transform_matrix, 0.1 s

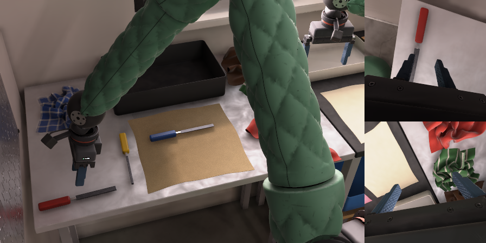R 740 4 185, 0 0 -100, 0 100 0, 110. L 461 711 71, -4 23 -97, 97 23 1, 44. Camera -356 519 943, 75 -7 -66, -9 -100 0
right matrix: -1.000 0.000 -0.001 0.740 0.000 1.000 -0.002 0.004 0.001 -0.002 -1.000 0.185; gripper: 0.110
left matrix: -0.229 0.972 -0.045 0.461 0.944 0.233 0.232 0.711 0.236 0.011 -0.972 0.071; gripper: 0.044

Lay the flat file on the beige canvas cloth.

right matrix: -1.000 0.000 0.000 0.740 0.000 1.000 -0.001 0.004 0.000 -0.001 -1.000 0.186
left matrix: -0.230 0.972 -0.047 0.438 0.943 0.235 0.235 0.740 0.239 0.010 -0.971 0.060
